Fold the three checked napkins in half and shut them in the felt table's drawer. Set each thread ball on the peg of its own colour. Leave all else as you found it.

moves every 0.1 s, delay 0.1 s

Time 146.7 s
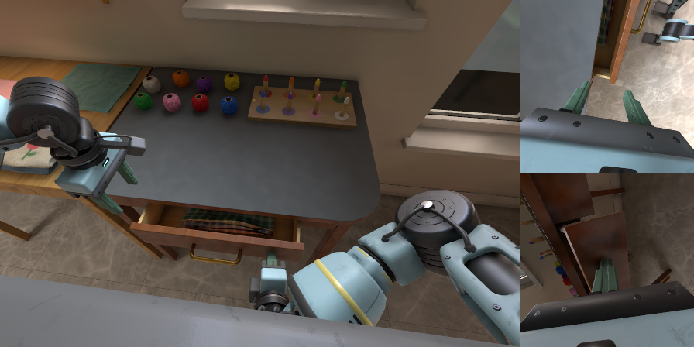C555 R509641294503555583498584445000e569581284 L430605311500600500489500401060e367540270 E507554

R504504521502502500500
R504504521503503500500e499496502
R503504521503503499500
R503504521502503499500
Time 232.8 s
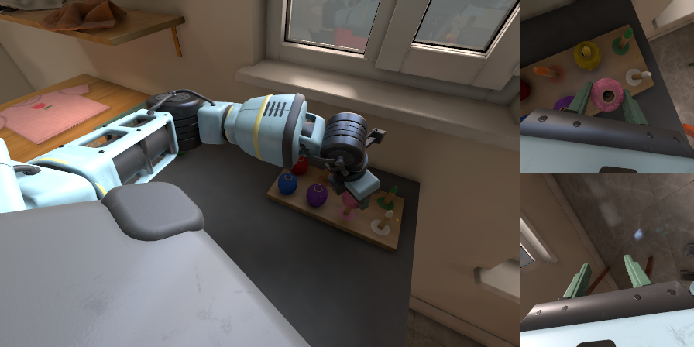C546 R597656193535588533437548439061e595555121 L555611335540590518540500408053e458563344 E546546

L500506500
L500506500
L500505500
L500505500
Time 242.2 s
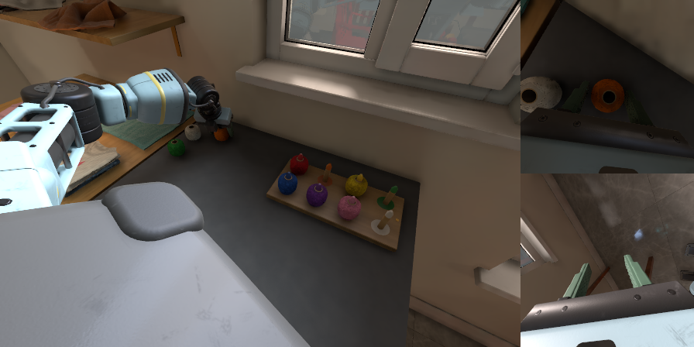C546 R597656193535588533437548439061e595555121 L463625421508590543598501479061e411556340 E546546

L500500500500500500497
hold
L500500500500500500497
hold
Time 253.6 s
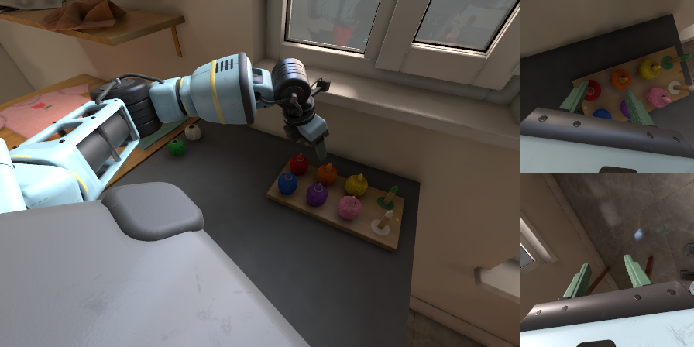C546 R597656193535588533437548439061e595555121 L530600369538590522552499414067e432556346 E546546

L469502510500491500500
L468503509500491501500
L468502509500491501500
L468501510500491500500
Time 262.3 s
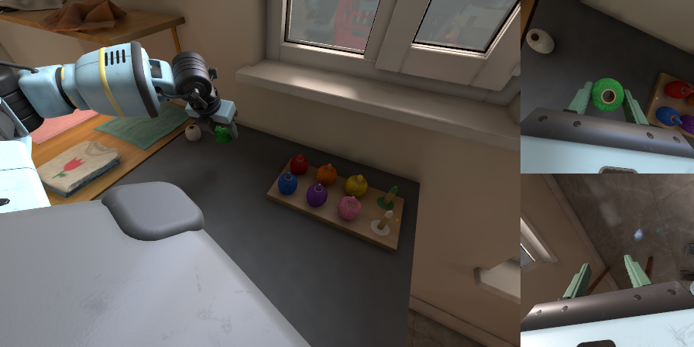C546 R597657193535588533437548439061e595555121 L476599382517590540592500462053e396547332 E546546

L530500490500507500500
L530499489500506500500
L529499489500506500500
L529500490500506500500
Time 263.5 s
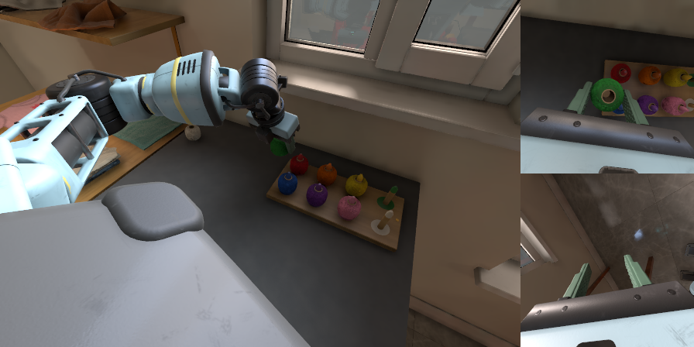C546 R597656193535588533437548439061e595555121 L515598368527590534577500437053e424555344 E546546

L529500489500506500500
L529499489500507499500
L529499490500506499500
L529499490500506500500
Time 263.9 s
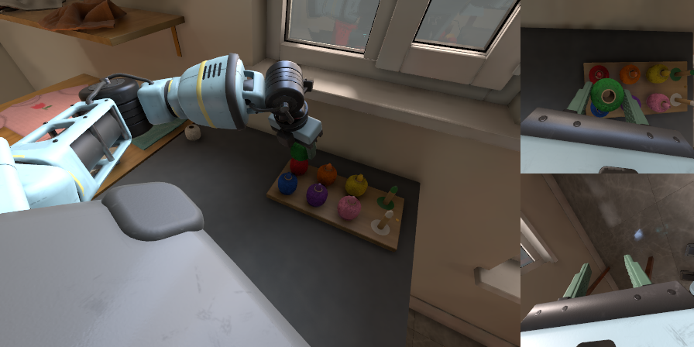C546 R597656193535588533437548439061e595555121 L528598364531590531571499430053e435558346 E546546

L529500489501506500500
L529500489501506500500e526499501
L529500489500507500500
L529499490500506499500
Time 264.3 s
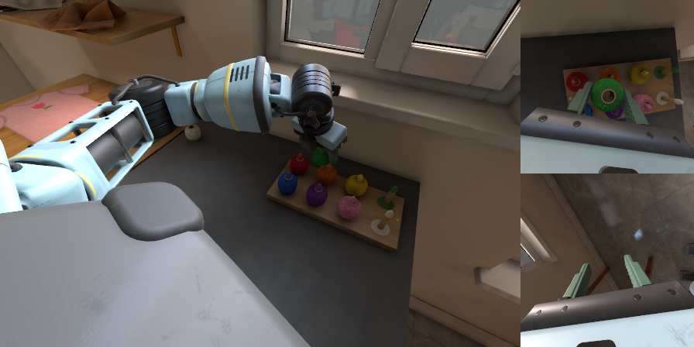C546 R597656193535588533437548439061e595555121 L542598359534590528564500423053e447558346 E546546

L529500489500506500500
L529500489500506500500
L529500489500506499500
L529499489500506499500
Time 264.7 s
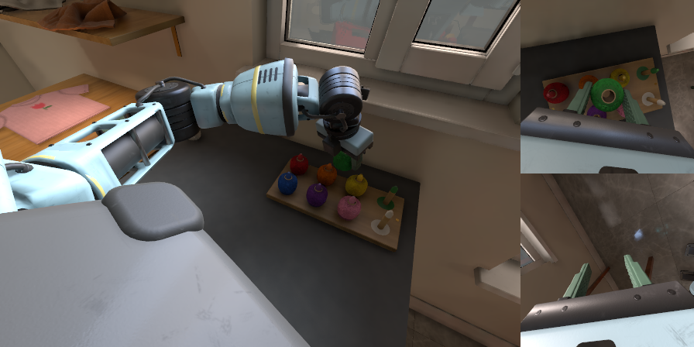C546 R597656193535588533437548439061e595555121 L554598354536590525557500418053e459559345 E546546

L529499489500507500500
L529500489500507500500
L529500489500506500500
L529499490500506500500
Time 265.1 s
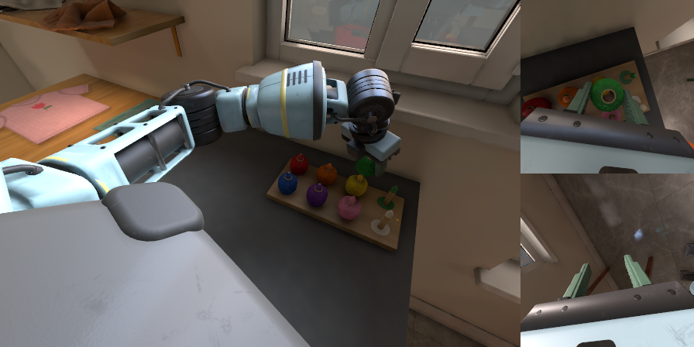C546 R597656193535588533437548439061e595555121 L567598349538590521548500412053e470559341 E546546

L529499490500506499500
L528500490500505499500
L523503491500504500500
L518504493
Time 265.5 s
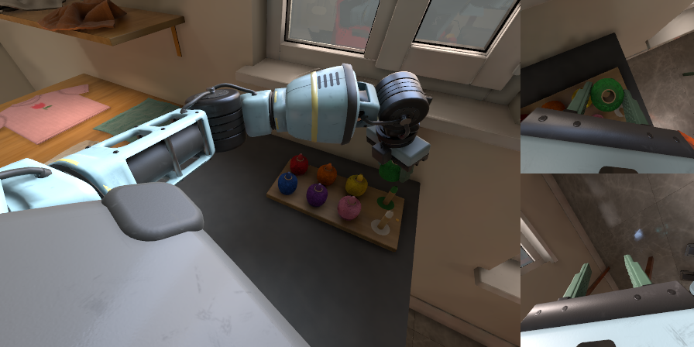C546 R597656193535588533437548439061e595555121 L579599345540590517541500409053e481558337 E546546

L512504496
L506503498
L502502499
hold
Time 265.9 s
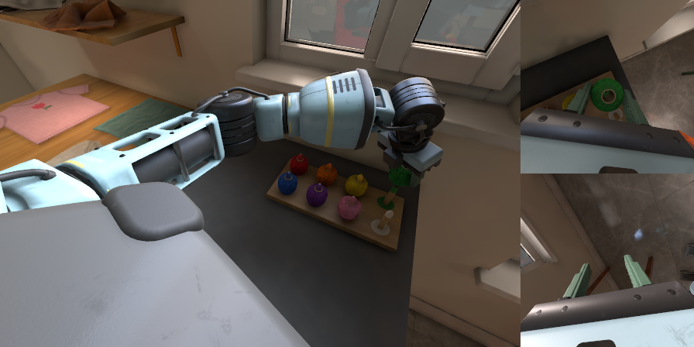C546 R597656193535588533437548439061e595555121 L583600344540590517540500409053e485559335 E546546

L500500500
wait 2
L500501500
L501502500
L501503500
L501503499
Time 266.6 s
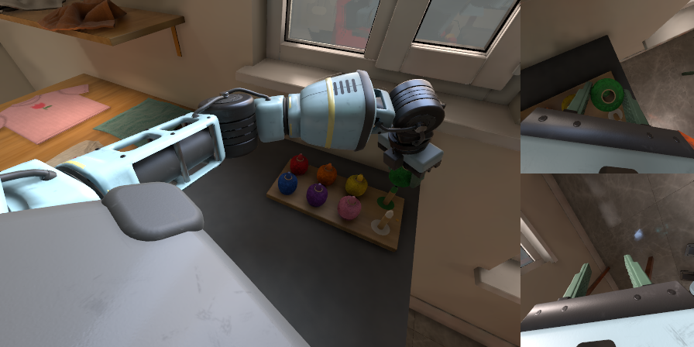C546 R597656193535588533437548439061e595555121 L583601344540590517540500409053e485559335 E546546

L500504499
L500505500
L500506501
L500505500
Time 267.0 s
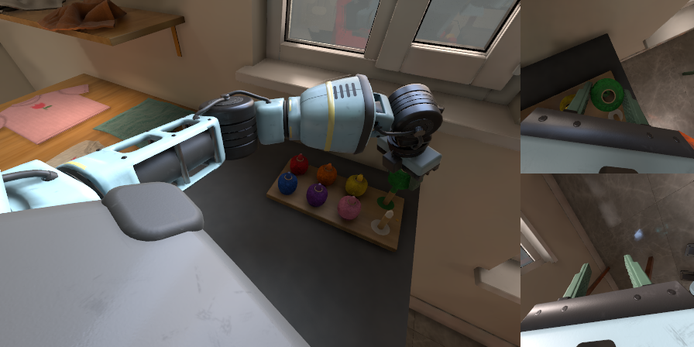C546 R597656193535588533437548439061e595555121 L583603343540590517541500409053e485560335 E546546

L500505500
L500505500
L500506500
L500506500
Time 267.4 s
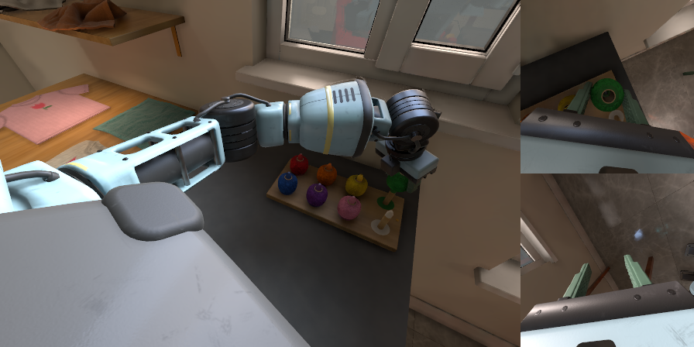C546 R597656193535588533437548439061e595555121 L583605343540590517540500409053e485561334 E546546

L500506500
L500505500
L500505500
L500505500
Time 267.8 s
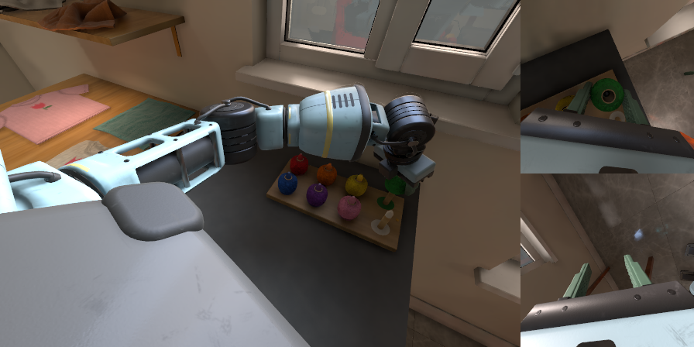C546 R597656193535588533437548439061e595555121 L583608343540590517540500409053e485563334 E546546

L500505500
L500505500
L500506500
L500506500
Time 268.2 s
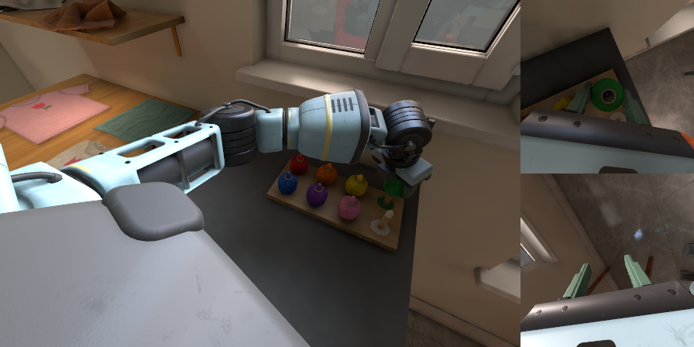C546 R597656193535588533437548439061e595555121 L583610343540590517540500409053e485564334 E546546

L500506500
L500506500
L500506500
L500505500
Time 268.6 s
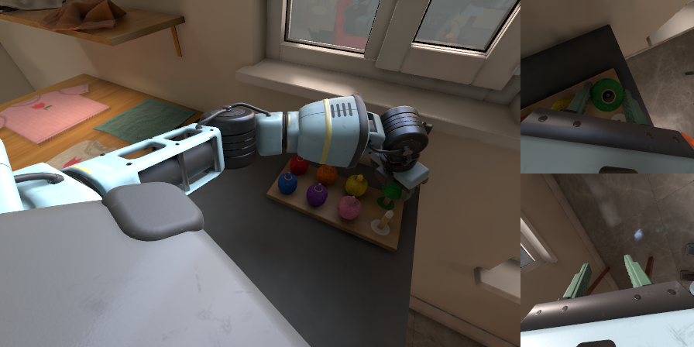C546 R597656193535588533437548439061e595555121 L583613343540590517540500409053e484565334 E546546

L500505500
L500505500
L500506500
L500506500
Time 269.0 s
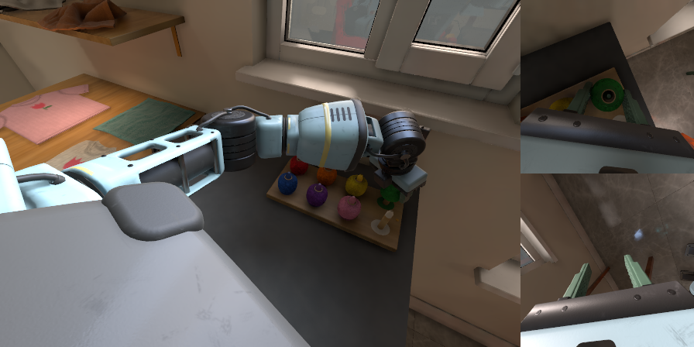C546 R597656193535588533437548439061e595555121 L583615343540590517540500409053e484566333 E546546

L500506500
L500505500
L500505500
L500506500
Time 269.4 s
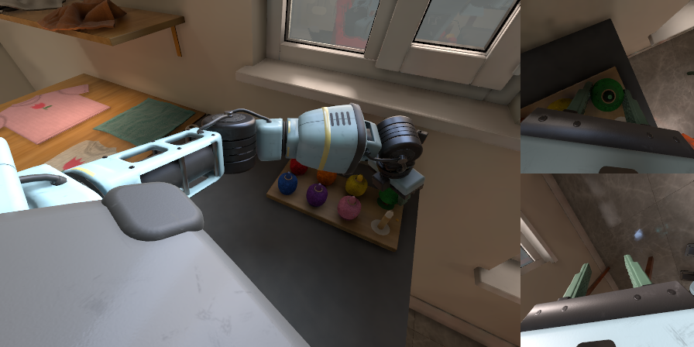C546 R597656193535588533437548439061e595555121 L583618343540590517540500409053e485567333 E546546

L500506500
L500505500
L500505500
L500504500
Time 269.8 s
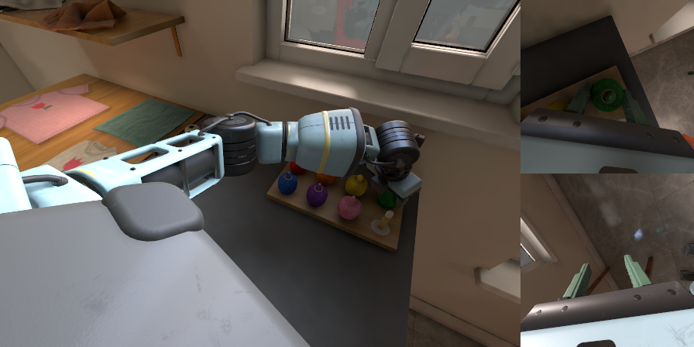C546 R597656193535588533437548439061e595555121 L583620343540590517540500409053e485568332 E546546

hold
hold
L500500500500500500511
hold
hold
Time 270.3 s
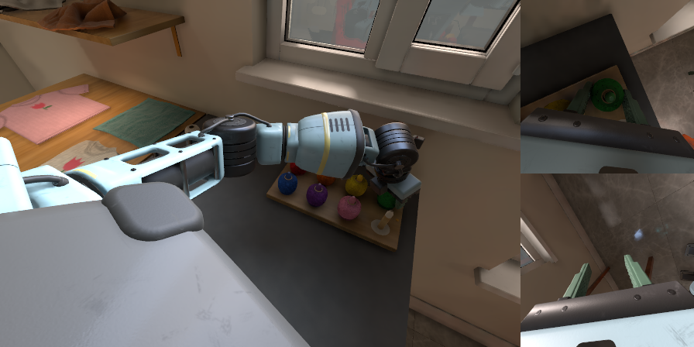C546 R597656193535588533437548439061e595555121 L583621343540590517540500408062e485569332 E546546

hold
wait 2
L500497500
L500494500
L500487500
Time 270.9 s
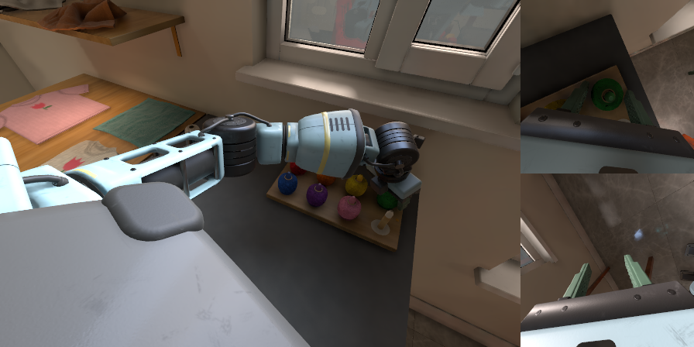C546 R597656193535588533437548439061e595555121 L583619343540590517540500408064e485568333 E546546

L500481500
L499474500
L497471501
L494469503
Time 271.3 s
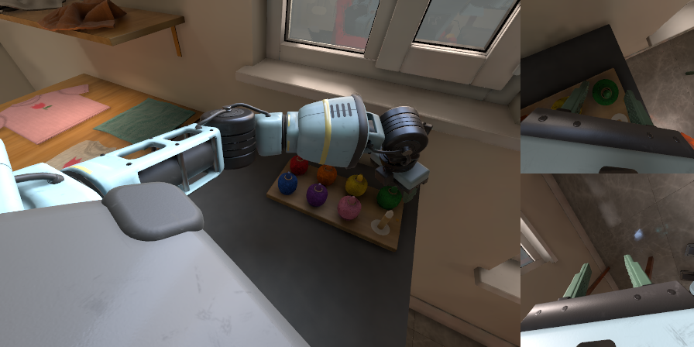C546 R597656193535588533437548439061e595555121 L583609344540590517540500409064e484563334 E546546

L489472506500500500503
L482481509500498500500
L476491512500495500500
L472497514500494500500
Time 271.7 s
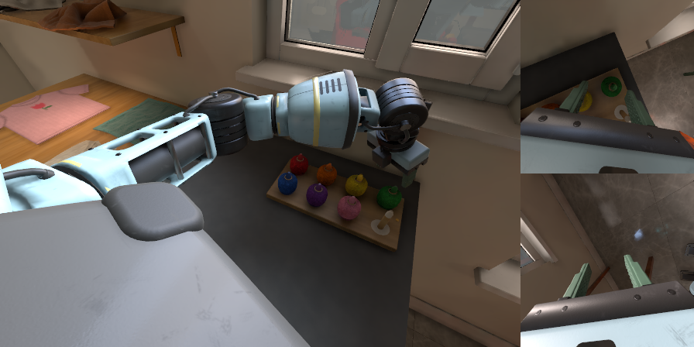C546 R597656193535588533437548439061e595555121 L575600347540590519544500410067e477560339 E546546

L471501515500493500500
L470502516500493500500
L470502516500493501500
L470501516500493501500
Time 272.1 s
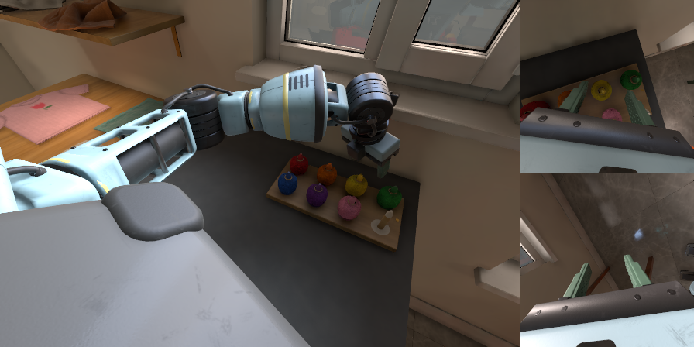C546 R597656193535588533437548439061e595555121 L562600354537590523553500415067e465561343 E546546

L471502515500493500500
L470502515500493500500
L470502515500493500500
L470501516500493500500
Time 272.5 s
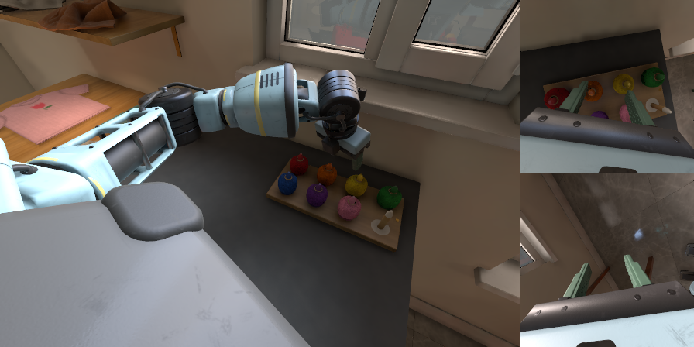C546 R597656193535588533437548439061e595555121 L549601361535590527562500421067e453561345 E546546

L470502516499493500500e475495503
L470502515499493501500
L471501515500493501500
L471501515500493500500
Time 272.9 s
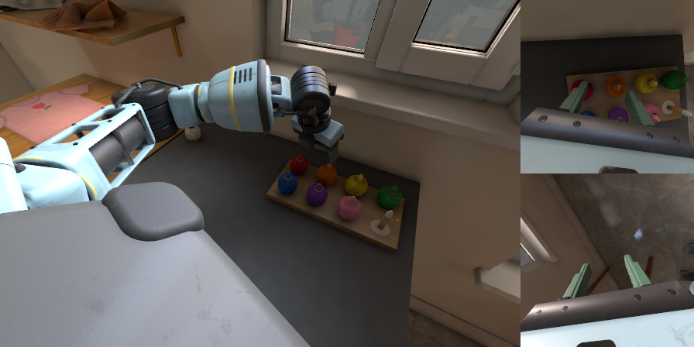C546 R597656193535588533437548439061e595555121 L535601368531590531570500429067e442559346 E546546

L470501516500493500500
L470501515500493500500
L470502515500492500500
L470502515500493500500
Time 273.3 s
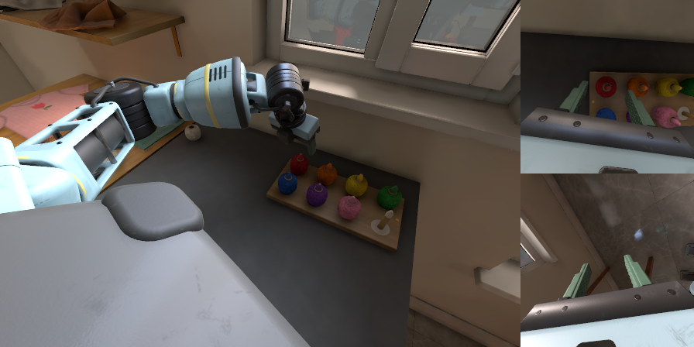C546 R597656193535588533437548439061e595555121 L522602375528590534578500437067e431559345 E546546

L470501515500493500503
L470501515500493500500
L470501515500493500500
L471501516500493500500
